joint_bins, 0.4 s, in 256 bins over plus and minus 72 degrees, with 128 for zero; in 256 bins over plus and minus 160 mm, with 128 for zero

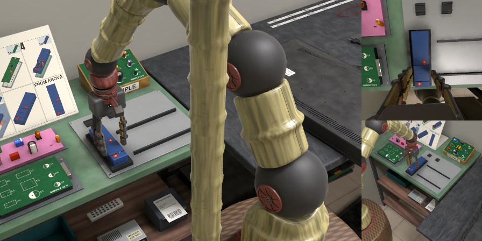R joints -21 30 24 89 1 37 9, 598 220 58, 0 1 -100, 20 -98 -1, 55. Torso joints 302. Base. Camera -466 390 965, 74 -27 -62, -35 -94 -2

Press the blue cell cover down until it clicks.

128 127 128 128 128 129 128 53 128 128 128 128
